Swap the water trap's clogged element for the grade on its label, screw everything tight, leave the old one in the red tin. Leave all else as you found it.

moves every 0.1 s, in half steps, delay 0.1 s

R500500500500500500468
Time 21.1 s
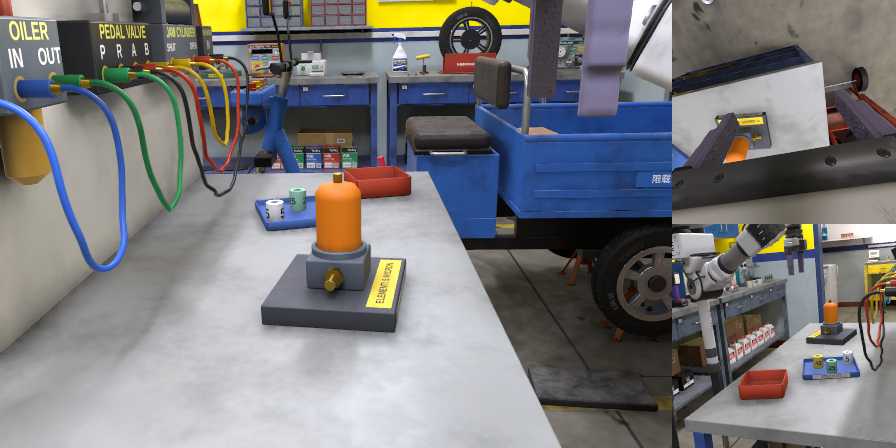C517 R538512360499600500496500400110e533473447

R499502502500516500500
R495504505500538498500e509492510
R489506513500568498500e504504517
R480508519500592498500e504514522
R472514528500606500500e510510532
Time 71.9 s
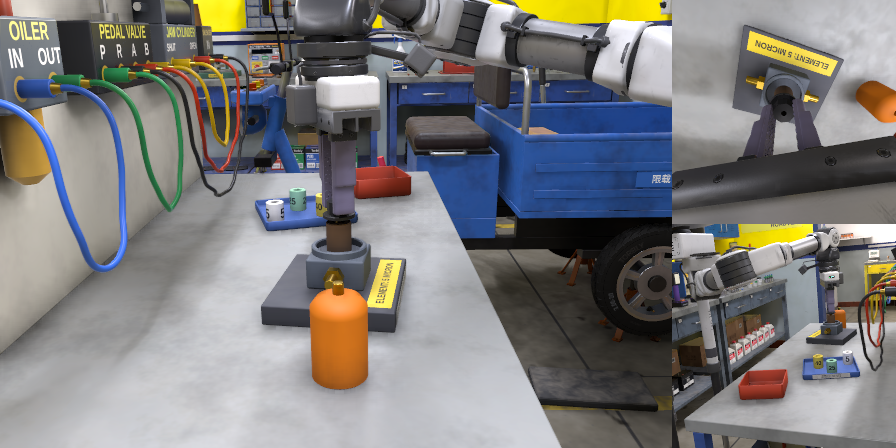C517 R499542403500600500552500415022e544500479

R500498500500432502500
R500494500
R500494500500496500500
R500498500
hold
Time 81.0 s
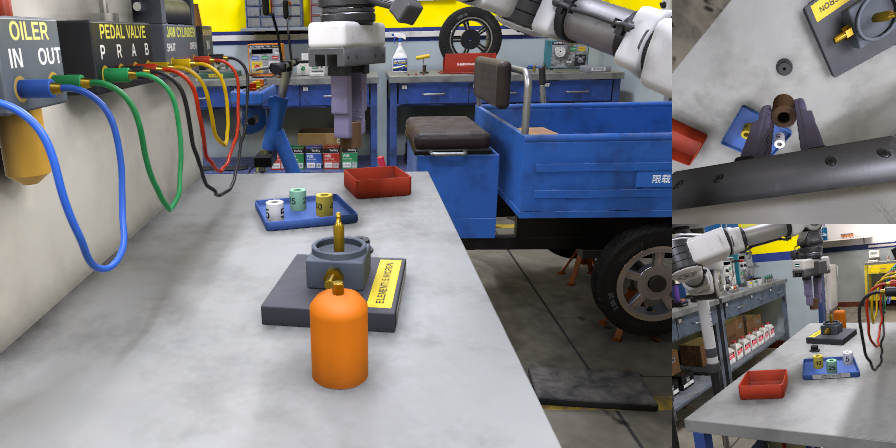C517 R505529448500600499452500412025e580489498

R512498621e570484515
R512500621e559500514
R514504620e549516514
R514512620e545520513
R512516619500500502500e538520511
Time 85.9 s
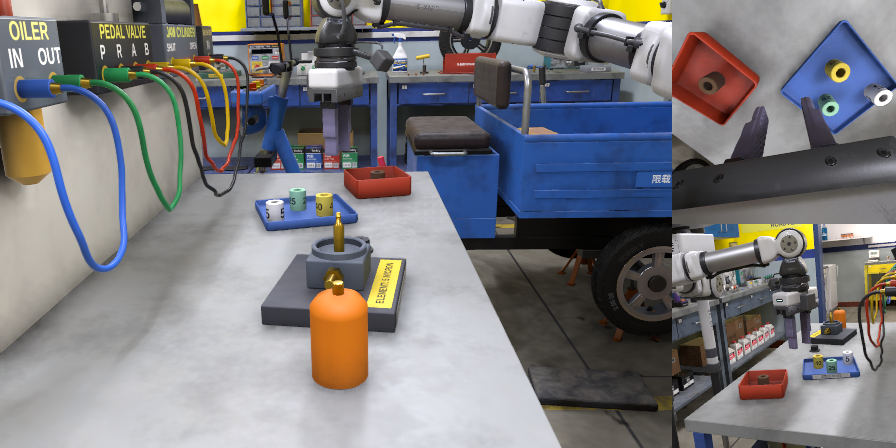C517 R497545493500600500462500407039e583498501

R416512404500490500500
R422520413500492500500
R434526426498492500500
R454528448498492500500
R474528472500494502500
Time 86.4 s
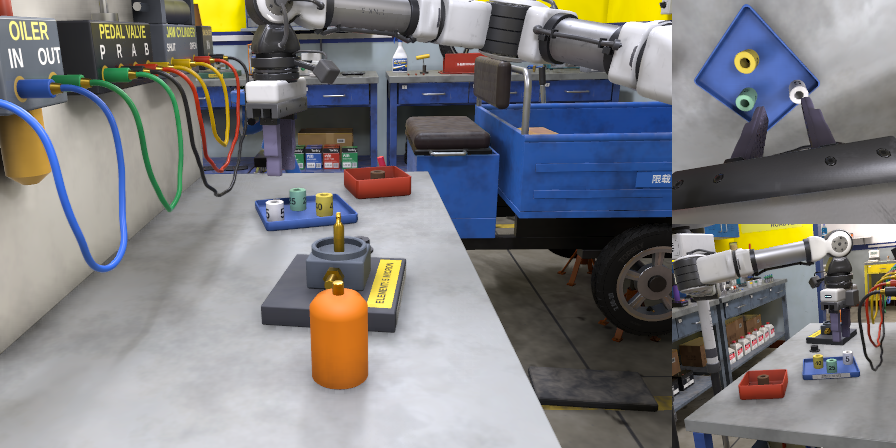C517 R479548473501600500469500405039e565499494

R489520488500496502500
R497510497
hold
hold
hold
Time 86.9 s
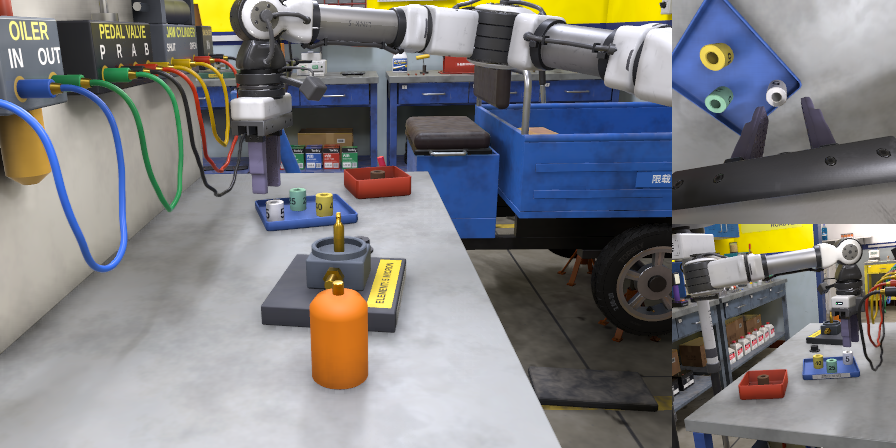C517 R475552469500600500472500404039e562501492

R505502503
R510506506
R512514507
R510520506
R507528502
R502534501
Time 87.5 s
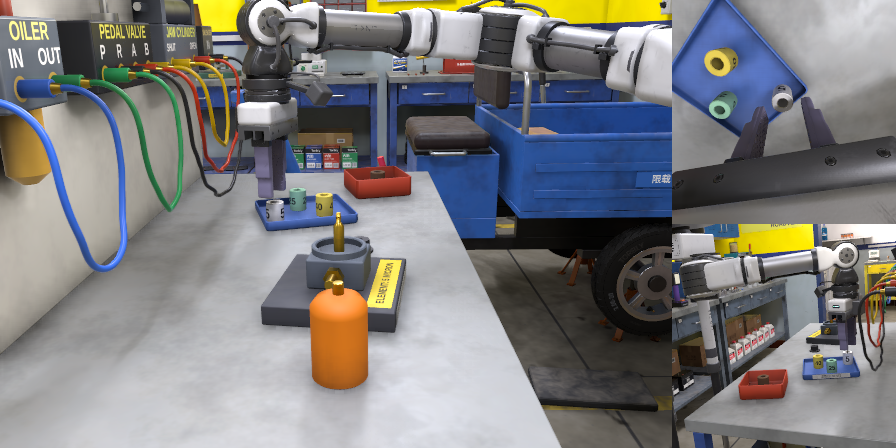C517 R477555470500600500472500404039e564503494

R500532502
R500526500
R500514500
hold
hold
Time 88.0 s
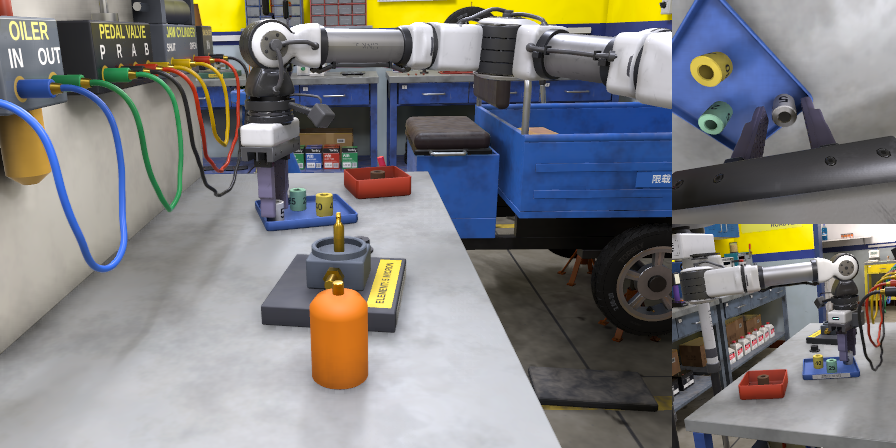C517 R477562470500600500472500404039e564506494

R500500500500500500482
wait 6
R500502500500500500495
hold
hold
R500494500
R500482500
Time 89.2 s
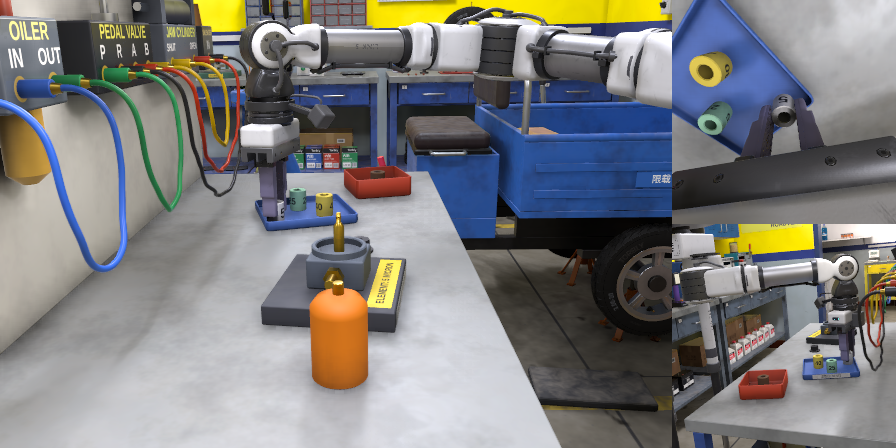C517 R477562470500600500472500404025e564506494

R500464500500502500500
R501448498500504500500
R505430486500506500500
R509418471500506500500
R518418442500506500500
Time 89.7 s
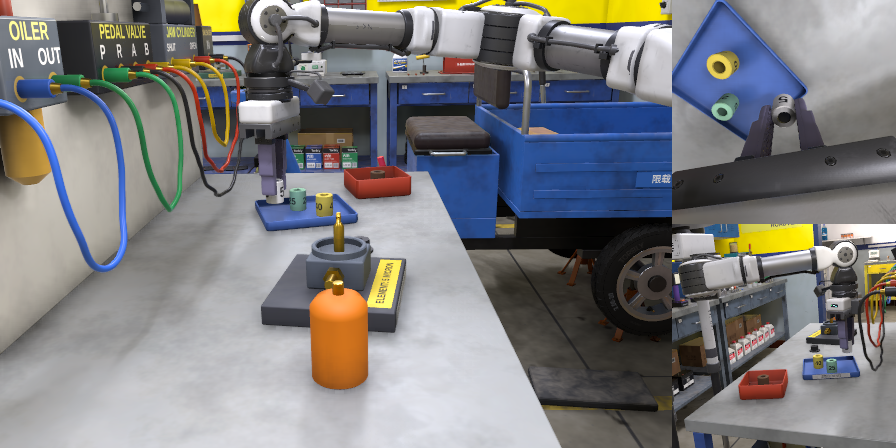C517 R478550469500600500469500405025e564498493

R529428418500508498500
R534446400500508498500
R536458392500508498500
R537474387500508498500
R539482385500508500500
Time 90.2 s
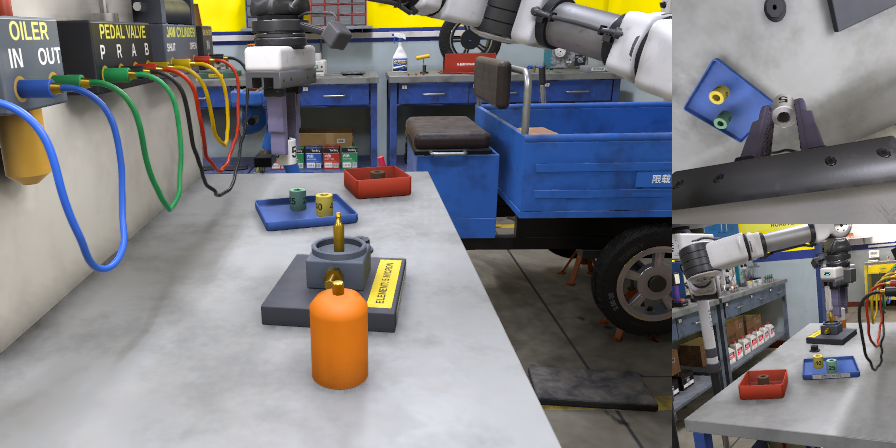C517 R485534446500600500463500407025e562490489

R539492385500506500500
R541496384500506498500
R539500387498508499500
R536502390498508500500
R532508405500508500500
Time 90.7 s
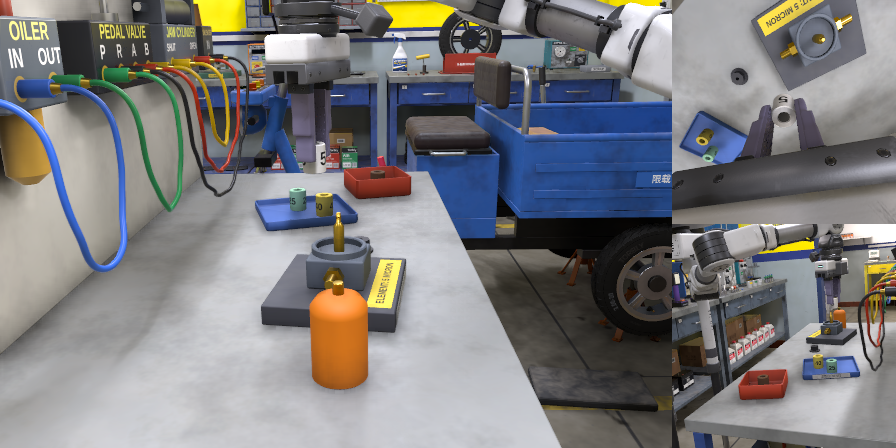C517 R495533416500600500457500410025e553485482

R525516428500508498500
R516522457
R507522480498504500500
R502514493
R500504498500502500500
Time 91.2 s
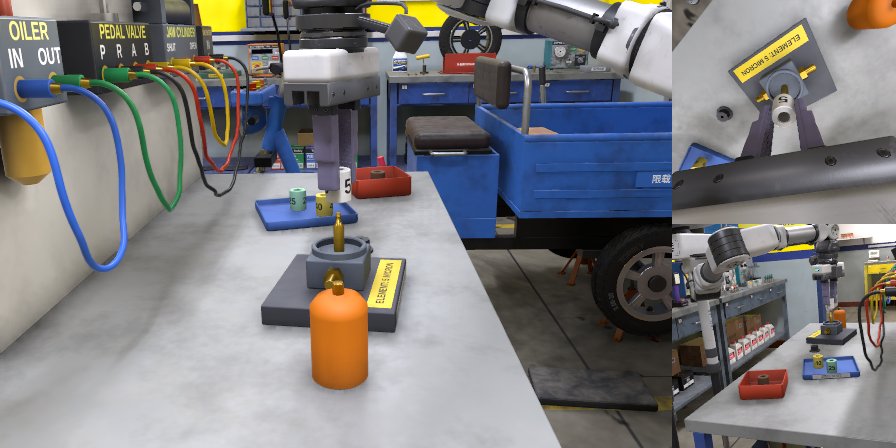C517 R499537403500600500452500412025e549485478

R500500500
hold
R500502500
R498512500
R499524502
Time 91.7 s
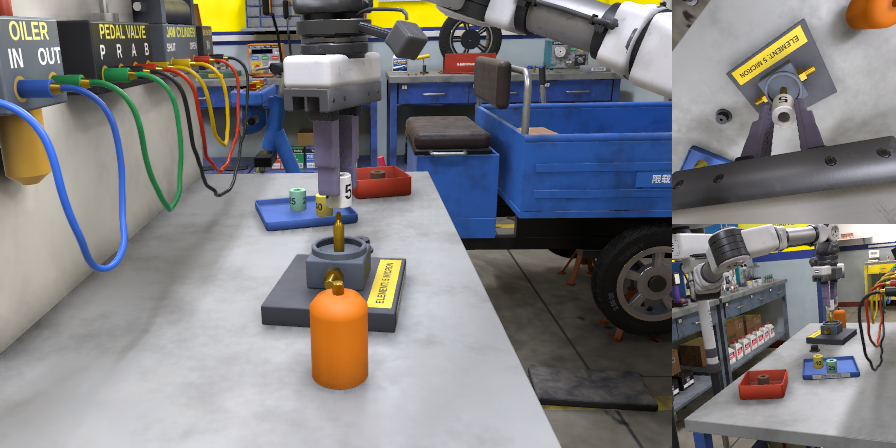C517 R499538403500600500452500412025e548485478

R500538502
R500544502
R500542500
R500534500
R500524500
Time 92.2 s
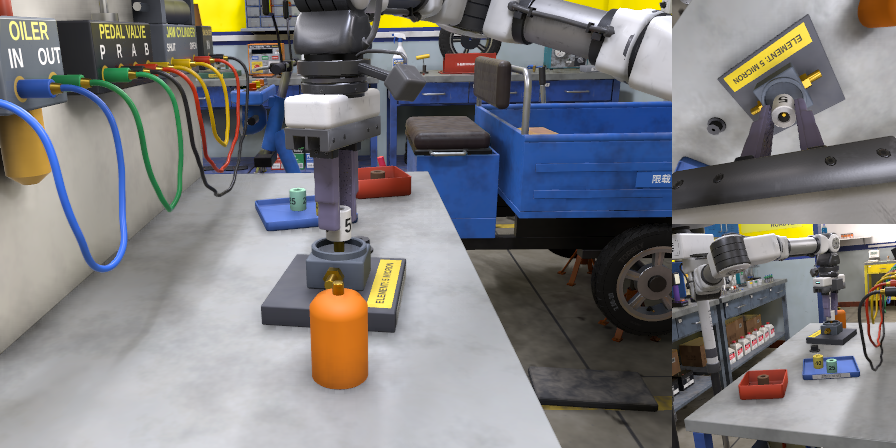C517 R499548403500600500452500412025e548490479

R500514500
R500506500
R500502500
hold
hold
R500502500500500500512
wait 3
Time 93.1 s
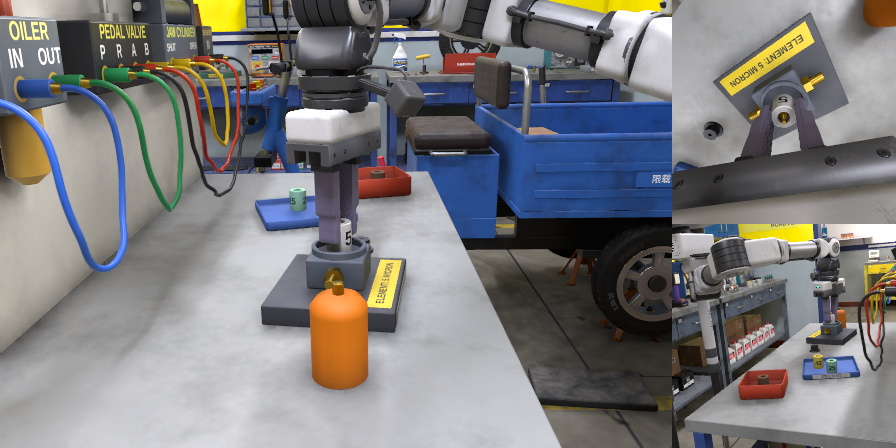C517 R499550403500600500452500412025e547491479

hold
hold
R500494500
R500488500
R500474500
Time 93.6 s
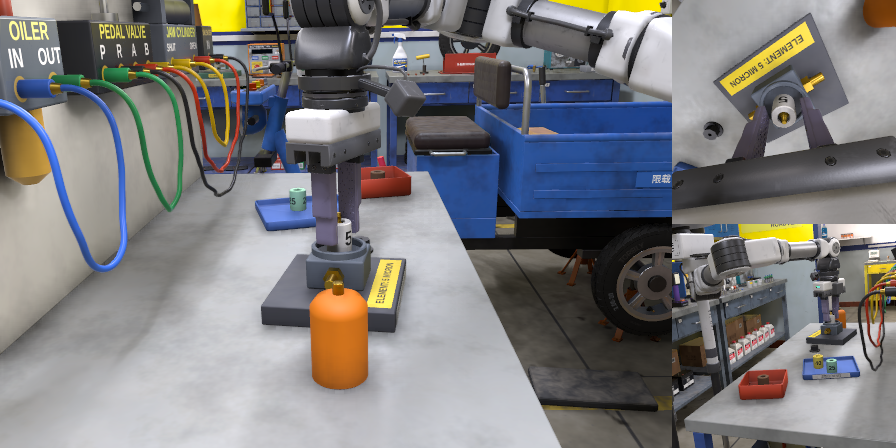C517 R499549403500600500452500412037e547490479

R500460500
R501452510
R504458526
R508472549
R514488573
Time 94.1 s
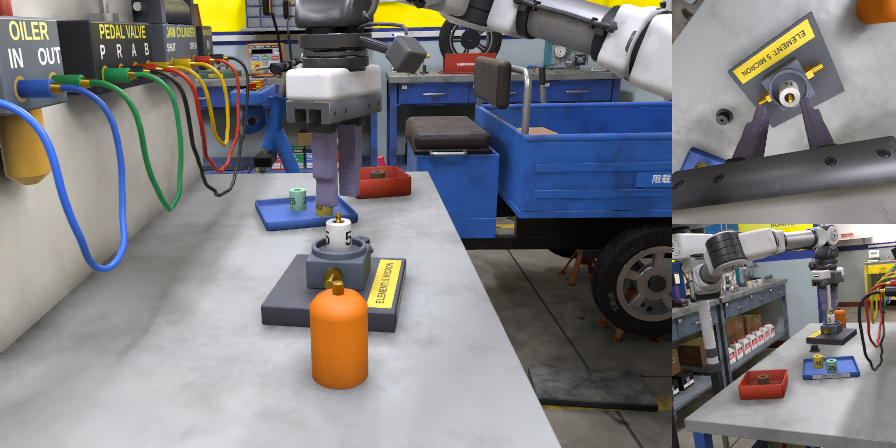C517 R500540406500600500452500412037e550487480

R517506593
R520522602
R519538600
R517554593
R514564573
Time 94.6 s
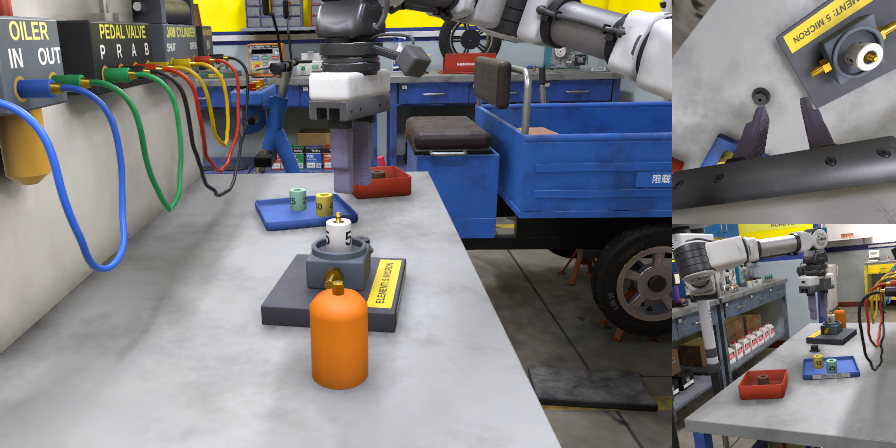C517 R505544430500600500452500412037e566491493

R508564547
R504554524
R502538510
R501522504
hold
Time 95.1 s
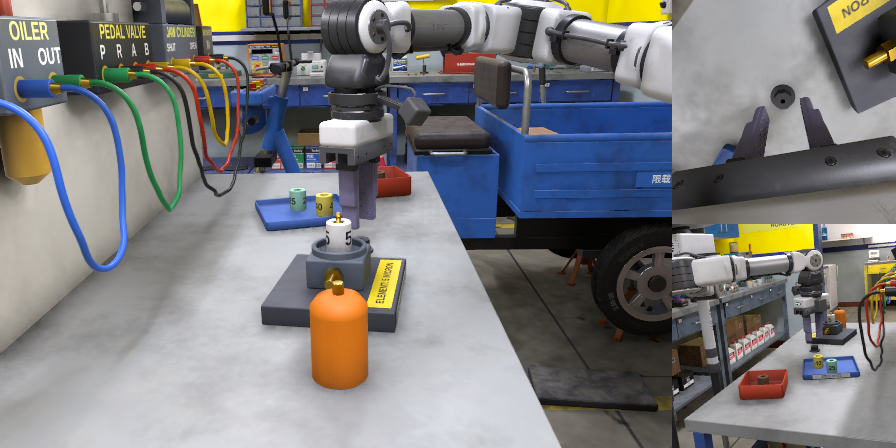C517 R507557439500600500452500412037e574499498

hold
hold
R500506500500502500500
R502514500500506500500
R502522500500508500500
R500526500500510500500
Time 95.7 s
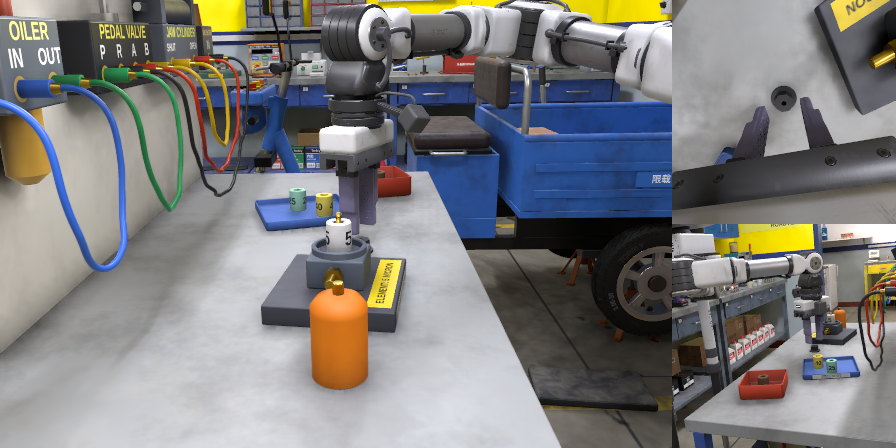C517 R507560439500600500450500414037e574501498

R500524500500508500500
R500518498500506500500
hold
hold
hold
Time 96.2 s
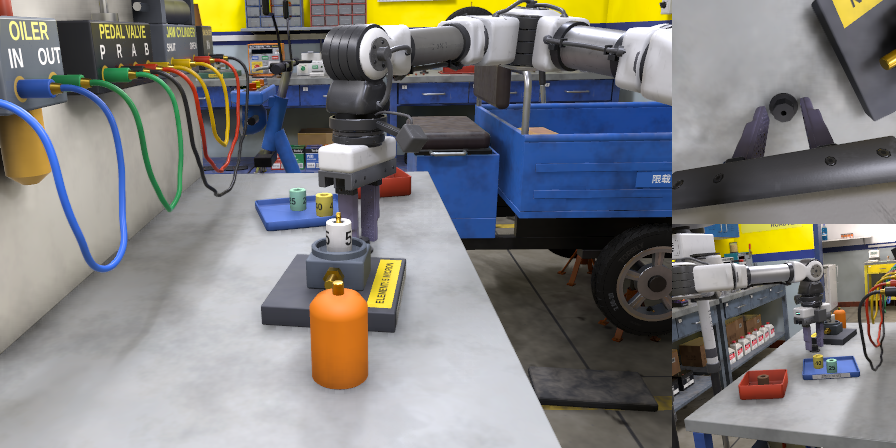C517 R507564439500600500445500416037e574503498

R500500502500500500472
hold
R500502500
hold
hold
hold
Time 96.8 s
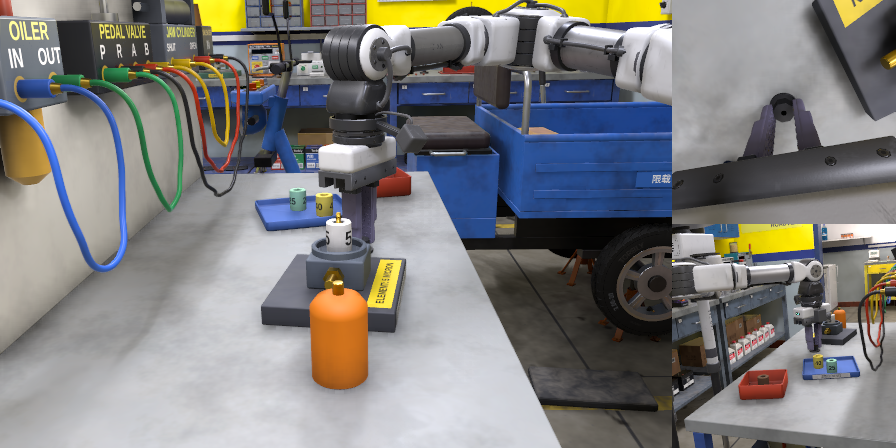C517 R507564439500600500445500416021e574503498

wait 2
R500490500
R500474500500498500500
R499450496500484500500
R498430486500464500500
R493414465500444500500
R488406443500428502500
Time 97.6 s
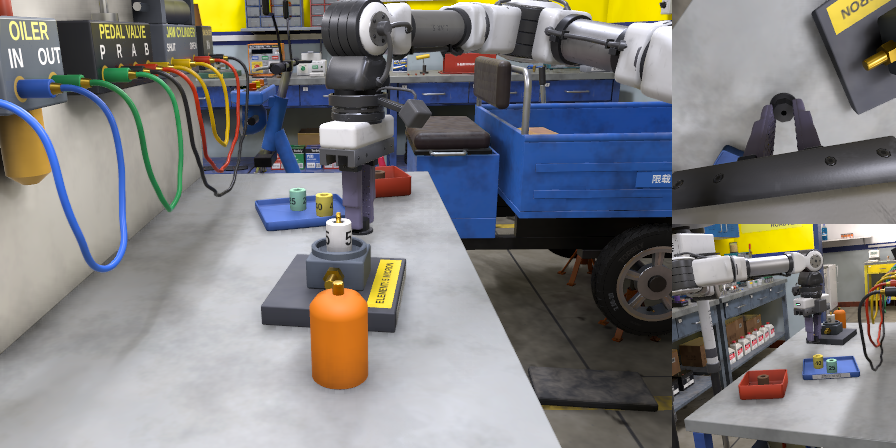C517 R507553437500600500460500408021e572497497

R483416416500422500500
R480432398500420500500
R480456390500420500500
R479476394498420500500
R484502413498420500500
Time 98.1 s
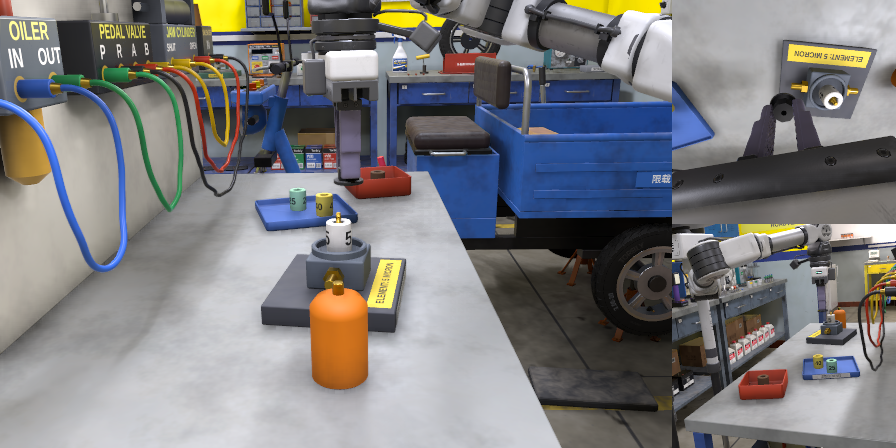C517 R502536417500600500521500402021e556492487

R488520437499424502500
R494524468500436502500
R498518490500450500500
R500510500500472500500
hold
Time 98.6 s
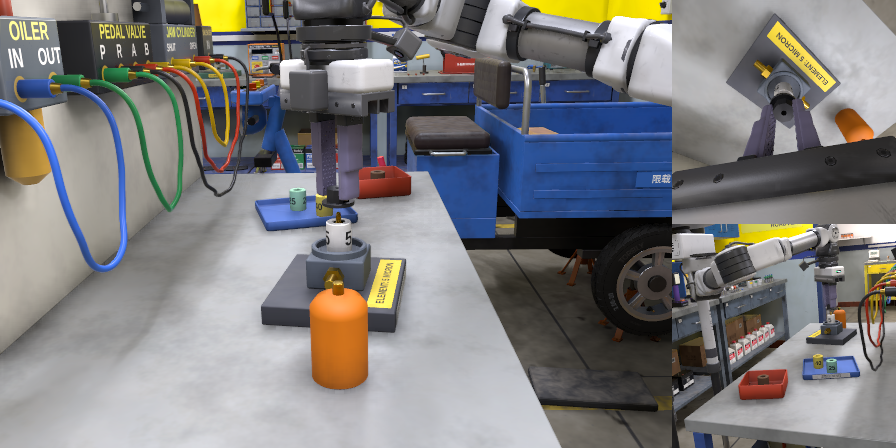C517 R499539403500600500573500431021e545496478

hold
hold
hold
R498502500
R498506500
R500510500
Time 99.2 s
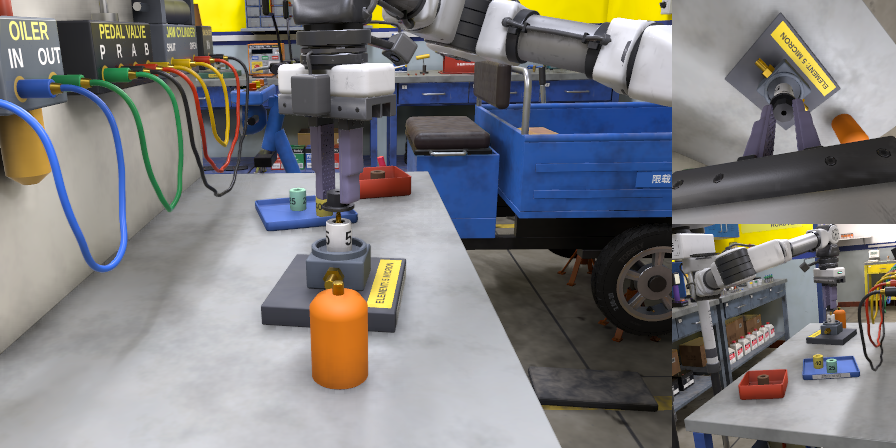C517 R499540403500600500576500434021e545497478

R500512500
R500512500
R500510500
R500506500
hold
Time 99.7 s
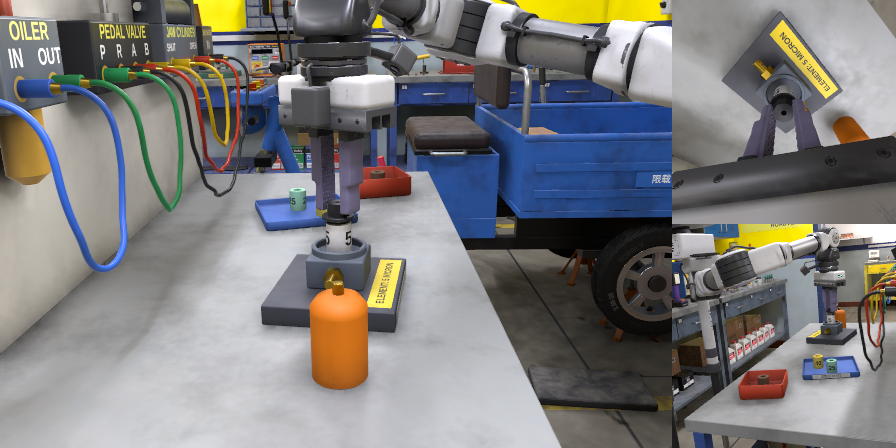C517 R499543403500600500576500434021e545499479

hold
R500500500500544500500
R500500500500586500500
R500500500500610500500
R500500500500612498500
